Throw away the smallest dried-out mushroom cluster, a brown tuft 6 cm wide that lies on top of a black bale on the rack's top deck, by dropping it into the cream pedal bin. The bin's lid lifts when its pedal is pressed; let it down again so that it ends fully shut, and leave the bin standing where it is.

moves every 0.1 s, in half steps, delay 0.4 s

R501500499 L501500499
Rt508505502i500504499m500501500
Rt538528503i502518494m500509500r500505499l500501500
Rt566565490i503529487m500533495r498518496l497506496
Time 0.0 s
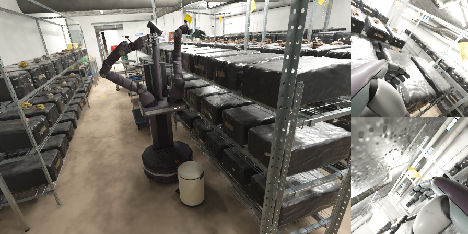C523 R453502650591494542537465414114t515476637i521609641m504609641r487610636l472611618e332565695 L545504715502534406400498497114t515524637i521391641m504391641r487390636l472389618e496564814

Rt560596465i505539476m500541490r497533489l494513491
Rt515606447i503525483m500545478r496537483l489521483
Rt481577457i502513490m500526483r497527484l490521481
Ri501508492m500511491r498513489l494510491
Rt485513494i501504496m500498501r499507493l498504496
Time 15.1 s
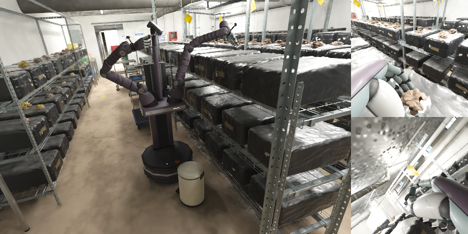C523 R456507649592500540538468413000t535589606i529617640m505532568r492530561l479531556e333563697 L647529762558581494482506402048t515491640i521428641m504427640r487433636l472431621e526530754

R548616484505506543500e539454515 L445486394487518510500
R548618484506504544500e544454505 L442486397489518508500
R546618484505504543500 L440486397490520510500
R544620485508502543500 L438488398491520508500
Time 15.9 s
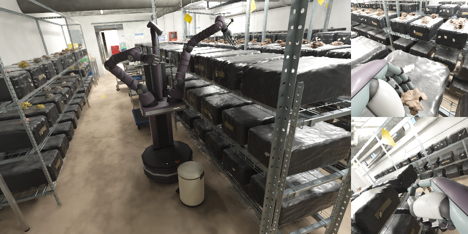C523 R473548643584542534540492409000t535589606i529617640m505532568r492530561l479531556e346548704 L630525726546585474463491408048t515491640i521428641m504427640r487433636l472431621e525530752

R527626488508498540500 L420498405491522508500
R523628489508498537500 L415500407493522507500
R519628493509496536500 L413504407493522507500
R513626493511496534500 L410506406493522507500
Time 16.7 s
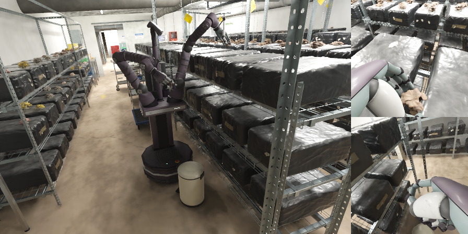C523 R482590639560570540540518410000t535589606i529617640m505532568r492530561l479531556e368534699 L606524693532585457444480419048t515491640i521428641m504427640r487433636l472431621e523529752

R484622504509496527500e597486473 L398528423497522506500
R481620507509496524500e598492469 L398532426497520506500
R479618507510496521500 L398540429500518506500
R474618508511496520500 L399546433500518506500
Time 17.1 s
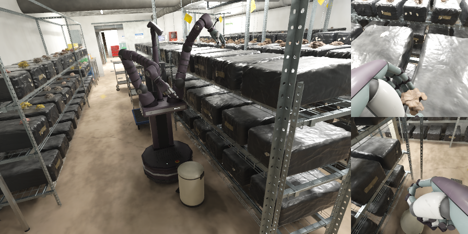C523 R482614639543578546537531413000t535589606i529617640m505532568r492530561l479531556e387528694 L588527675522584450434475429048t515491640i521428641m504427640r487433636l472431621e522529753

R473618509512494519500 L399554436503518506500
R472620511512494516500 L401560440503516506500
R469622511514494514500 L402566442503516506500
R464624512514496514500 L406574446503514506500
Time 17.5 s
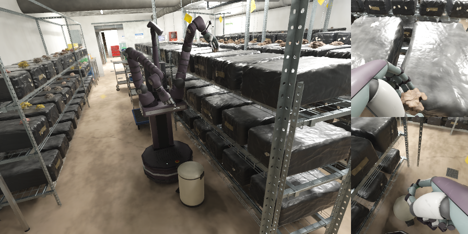C523 R479632640532580551534540415000t535589606i529617640m505532568r492530561l479531556e400527690 L573532664515584447428473436048t515491640i521428641m504427640r487433636l472431621e522529753

R463626513514496512500 L409578449504514504500
R461626518514496509500 L412582452506514506500
R461626518514496506500 L412584455506514506500
R460626519515496505500 L413588456506514506500t501491499i500507498m500503500
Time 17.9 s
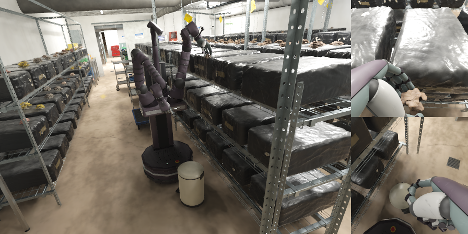C523 R474653641521579558533550420000t535589606i529617640m505532568r492530561l479531556e413531680 L556542652508585448423472443048t515491640i521428641m504427640r487433636l472431621e522529751

R460626519514498503500 L414590460504512504500
R459626520513498502500 L414592463504512504500
R463614519510500499500 L423584469504512504500
R470594521509500497500 L435570476504510504500t500491500i500508499m500506499r500504500l500503500
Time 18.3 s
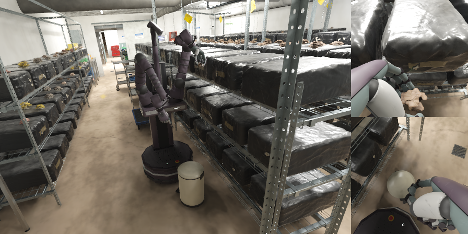C523 R466677644514574566531560426000t535589606i529617640m505532568r492530561l479531556e423543660 L539558642500587450419471449048t515491640i521428641m504427640r487433636l472431621e523528747

R481564515 L456546486
R490534510 L476524495501504501500t500491499l500503500
Lt500490499
Lt500489498i499507498m501505499r500502500l500502500
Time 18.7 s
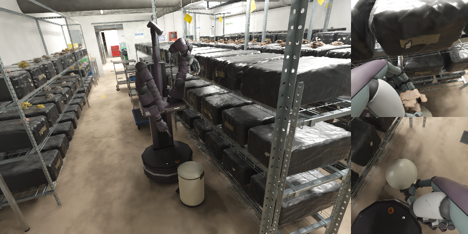C523 R460698648513568572532566432000t535589606i529617640m505532568r492530561l479531556e423558643 L525573636495588452416470454043t515488639i521430640m504428641r487433636l472431621e523528741

hold
hold
Lt500493499i500505499m500504499
hold
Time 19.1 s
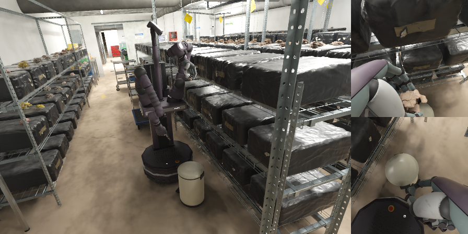C523 R458704649514567573532567433000t535589606i529617640m505532568r492530561l479531556e422562640 L520578634493588453415470456042t515488640i521432640m504430641r487436636l472434621e523528740

R499496501 L500496503
Li499505499
hold
hold
hold
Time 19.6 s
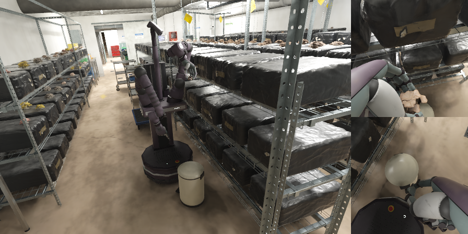C523 R458704649514567573532567433000t535589606i529617640m505532568r492530561l479531556e422562640 L520578634493588453415470456041t515488639i521433640m504431641r487437636l473435621e523528740

R499502501 L497502503
R499508501e503510500 L497508503e500510497
R499516501e503520500 L497516503e500518497
R500526500e503528500 L500524503e500528497
R500532500e501534501 L500530503e500536500
R500540500e500542500 L500540503e500542500
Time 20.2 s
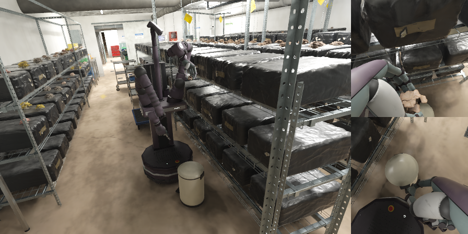C523 R458704649514567573532567433000t535589606i529617640m505532568r492530561l479531556e422562640 L520578634493588453415470456041t515488639i521432640m504431641r487437636l473435621e523528740

R499548501e501550499 L499548501e500548497
R499554501e501556496 L499556501e500550497
R499560501e502562493 L499560501e501552499
R499558501e500560494 L500558503e500552500
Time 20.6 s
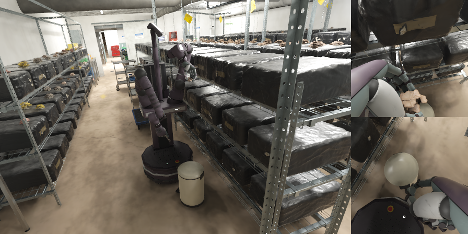C523 R458709649514567573532567433000t535589606i529617640m505532568r492530561l479531556e422568640 L520583635493588453415470456041t515488639i521432640m504431641r487437636l473435621e523534740

R501556501e500558497 L500554503e500552500
R501552501e500554500 L500550503e500552500
R500550503e500552500 L497550503e500552497
R499550501e500552500 L499550501e500552497
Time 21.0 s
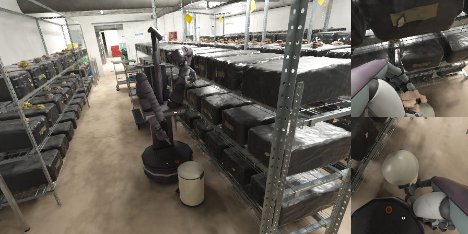C523 R458717649514567573532567433000t535589606i529617640m505532568r492530561l479531556e422575639 L520591634493588453415470456041t515488639i521432640m504431641r487437636l473435621e523540740

R499550501e500554500 L499550501e500552497
R499550501e500552500 L499550501e500552497
R499552501e500554500 L499550501e500552500
R499550501e500552500 L500550503e500552500
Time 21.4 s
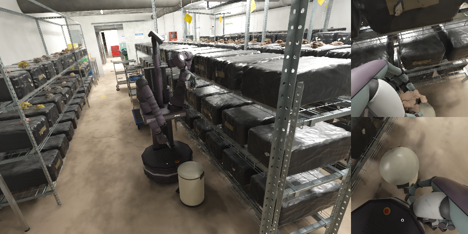C523 R458726649514567573532567433000t535589606i529617640m505532568r492530561l479531556e422585639 L520600635493588453415470456041t515488639i521432640m504431641r487437636l473435621e523549740

R500548500e500552500 L500548503e500552500
R500550500e501554499 L500550503e500552500
R501550501e501554499 L500550503e501552499
R500552503e501554499 L500552503e500552497
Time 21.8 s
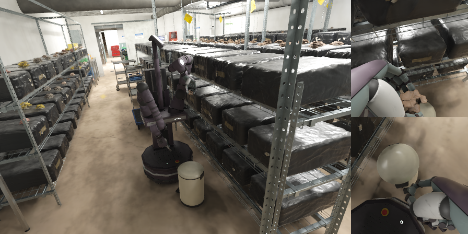C523 R458736649514567573532567433000t535589606i529617640m505532568r492530561l479531556e422596639 L520610634493588453415470456041t515488639i521432640m504431641r487437636l473435621e523560740

R499550501e500552500 L499550501e500552497
R499550501e500552500 L499550501e500552497
R500548500e500552500 L499548501e500552497
R500548500e500552500 L499548501e500552500
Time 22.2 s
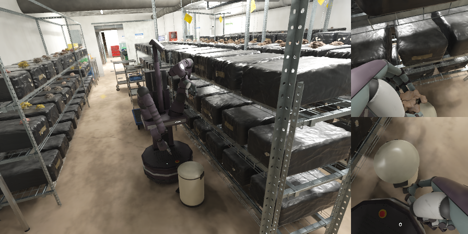C523 R458745649514567573532567433000t535589606i529617640m505532568r492530561l479531556e422604639 L520619635493588453415470456041t515488639i521432640m504431641r487437636l473435621e523569740

R500548500e500552500 L500548503e500552500
R499550501e500552500 L499548501e500552500
R499552501e501554499 L500552503e501552499
R499552501e501554499 L499552501t499492500m501505498e500552497
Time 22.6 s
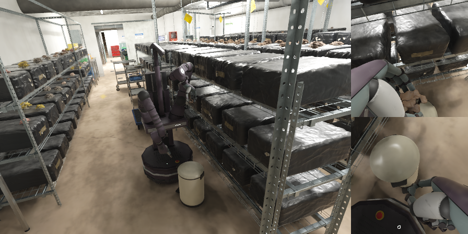C523 R458754649514567573532567433000t535589606i529617640m505532568r492530561l479531556e422613639 L520628634493588453415470456041t515488639i521432640m504431641r487437636l473435621e523578740

R500550500e501554499 L499552501e500552497
R500548500e500552500 L499548501e500552497
R501550501e500554500 L500550503e500552500
R500550503e500552500 L500548503e500552500
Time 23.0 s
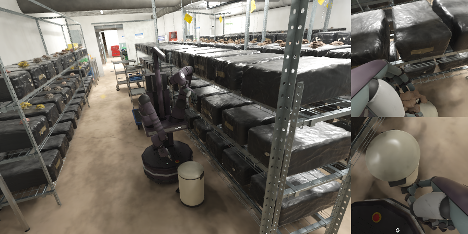C523 R458763649514567573532567433000t535589606i529617640m505532568r492530561l479531556e422622639 L520637635493588453415470456041t515488639i521433640m504431641r487437636l473435621e523587740

R499552501e500554500 L500550503e500552500
R499552501e500554500 L499550501e500552497
R500552500e500554500 L499552501e500552497
R500550500e500552500 L499550501e500552497
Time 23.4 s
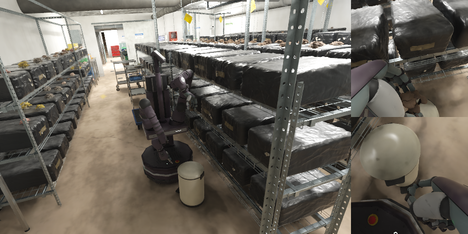C523 R458770649514567573532567433000t535589606i529617640m505532568r492530561l479531556e422628639 L520644634493588453415470456042t514489640i521433640m505431641r487437636l473435621e523593740

R500548500e500550500 L499548501e500552497
R500548500e500552500 L499548501e500552500
R499550501e500552500 L499550501e500552500
R499552501e500554500 L499552501e500552500
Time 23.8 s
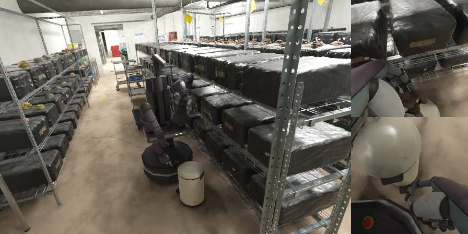C523 R458780649514567573532567433000t535589606i529617640m505532568r492530561l479531556e422640639 L520654635493588453415470456042t514489640i521433640m505431641r487437636l473435621e523604740

R499552501e501554499 L500552503e500552500
R500550500e500552500 L500550503e500552500
R500548500e501550501 L500548503e500552500
R501544501e500548503 L501544501e500552497
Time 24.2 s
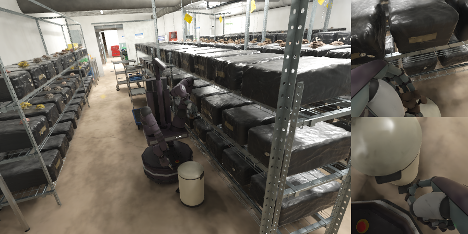C523 R458789649514567573532567433000t535589606i529617640m505532568r492530561l479531556e422648639 L520663634493588453415470456042t514489640i521433640m505431641r487437636l473435621e523613740

R501538501e500542506 L499538501e500552497
R500532500e500534506 L499530501t501491499i500504499m500504499e500544497
R500524500e500526503 L499524501e500532497
R499514501e500518500 L499514501e500518497
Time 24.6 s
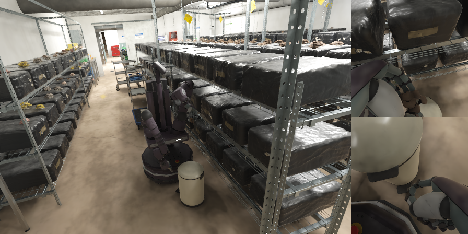C523 R458798649514567573532567433000t535589606i529617640m505532568r492530561l479531556e422657639 L520672635493588453415470456042t514489640i521433640m505431641r487437636l473435621e523622740

hold
hold
hold
R500504500 L499502501
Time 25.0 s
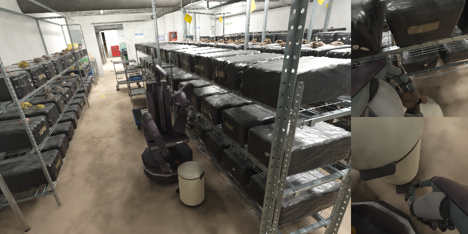C523 R458803649514567573532567433000t535589606i529617640m505532568r492530561l479531556e422661640 L520677635493588453415470456042t515489640i521433640m504431641r487437636l473435621e523627740

R500512500e501514499 L499512501e500512500
R500528500e501530499 L500528503e500530500
R500546500e500548497 L500546503e500546500
R500560500e500562494 L501560501e500552500
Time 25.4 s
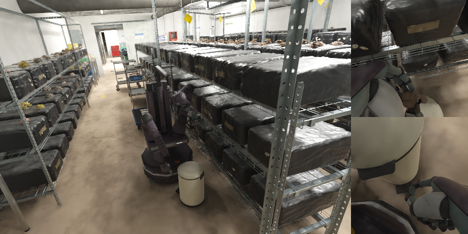C523 R458803649514567573532567433000t535589606i529617640m505532568r492530561l479531556e422662640 L520678635493588453415470456042t515488640i521433640m504431641r487437636l473435621e523628740

R500562500e502562493 L500560500e501554499
R499560501e500562494 L500560500e501552499
R499552501e500554497 L499552501e500552500
R500550500e500552500 L499550501e500552500
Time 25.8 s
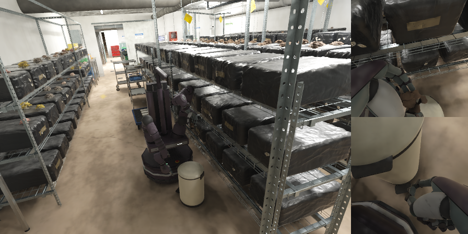C523 R458810649514567573532567433000t535589606i529617640m505532568r492530561l479531556e422669640 L520684635493588453415470456042t515488640i521433640m504431641r487437636l473435621e523634740

R500544500e500546503 L499542501e499552499
R500532500e500536508 L499532501e499548499
hold
L500504503
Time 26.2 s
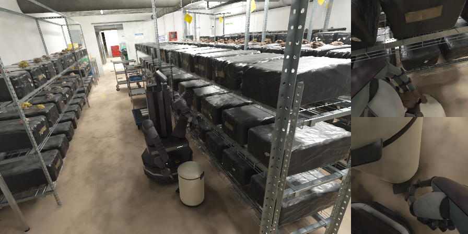C523 R458820649514567573532567433000t535589606i529617640m505532568r492530561l479531556e422678639 L520694635493588453415470456042t515488640i521433640m504431641r487437636l473435621e523643740

hold
hold
hold
hold
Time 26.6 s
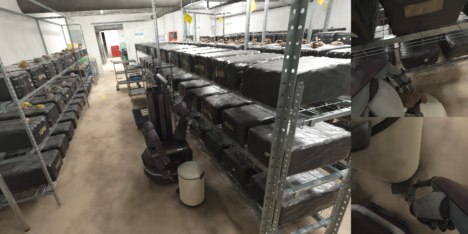C523 R458824649514567573532567433000t535589606i529617640m505532568r492530561l479531556e422682640 L520698635493588453415470456042t515488640i521433640m504431641r487437636l473435621e523649740

R505518511501500499500
R511538523503500497500
R518568533504500496500
R523584533504500493500
R528596526506502492500
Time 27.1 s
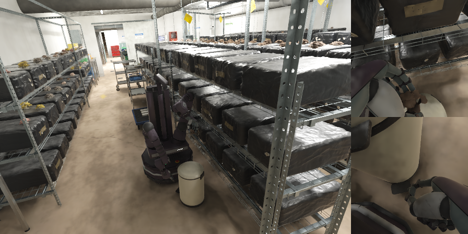C523 R458824649514567573532567433000t535589606i529617640m505532568r492530561l479531556e422683640 L520698635493588453415470456042t515488640i521433640m504431641r487437636l473435621e523649740

R531596518506502492500
R530588508504502493500
R527576502503500494500
R521562499501500496500
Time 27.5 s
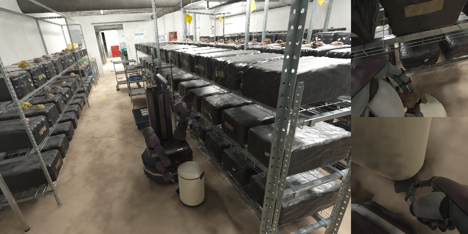C523 R462837655516564575534568435000t535589606i529617640m505532568r492530561l479531556e422697632 L520698635493588453415470456042t515488640i521433640m504431641r487437636l473435621e523649740

R517550497
R511538497500502497500
R506530497
R503526500
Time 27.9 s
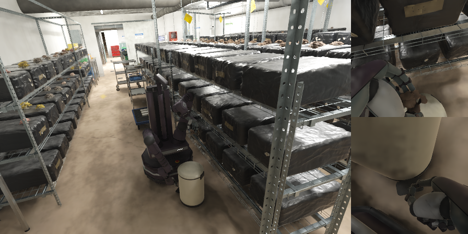C523 R466851656518561577537569437000t535589606i529617640m505532568r492530561l479531556e423712626 L520698635493588453415470456042t515488640i521433640m504431641r487437636l473435621e523649740

R501524499
R500528503
R498530507i498506498
R500534508
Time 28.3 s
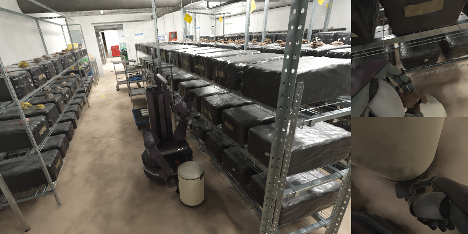C523 R468857655519561577537568437000t535589606i530616641m505532568r492530561l479531556e423718625 L520698635493588453415470456042t515488640i521433640m504431641r487437636l473435621e523649740

R498534510
R498534510i497513497
R497530511i497515496
R498524510i496516496
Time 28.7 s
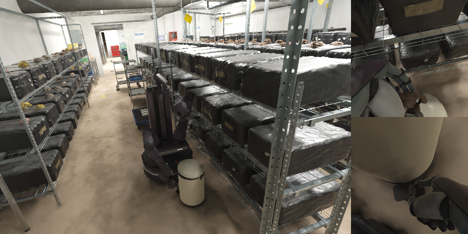C523 R468860654521562575538566435000t535589606i532606643m505532568r492530561l479531556e421722624 L520698635493588453415470456042t515488640i521433640m504431641r487437636l473435621e523649740

Ri496517495
Ri495518495
Ri494518494
Ri494519493
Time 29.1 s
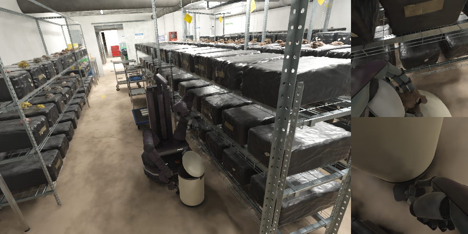C523 R468864655521562575538566435000t535589606i532607642m505532568r492530561l479531556e420726624 L520698635493588453415470456042t515488640i521433640m504431641r487437636l473435621e523649740

Ri494520492
Ri494520492
Ri494520491 L494512500500502500500
Ri494521491 L486532500499504501500
